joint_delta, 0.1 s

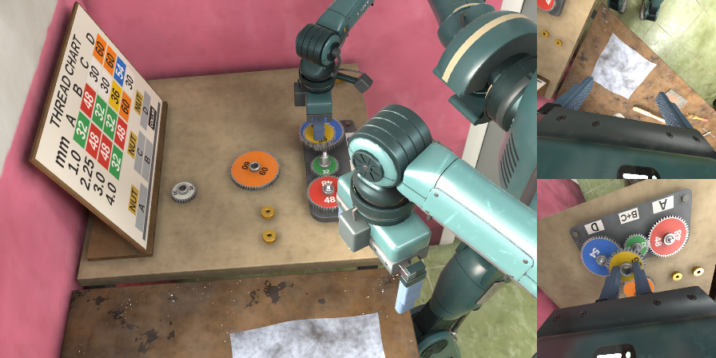R joints 61 110 -69 134 -88 79 -127, 249 -420 113, 0 -1 -100, 46 89 -1, 23. L joints 124 14 -92 83 -58 100 -109, 417 12 349, 0 0 -100, 0 100 0, 110. Torso joints 433. Base. Camera 665 317 979, -24 -59 -77, -89 45 -7

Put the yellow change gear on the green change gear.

R490469505525485500537491 L500500500501500500500500
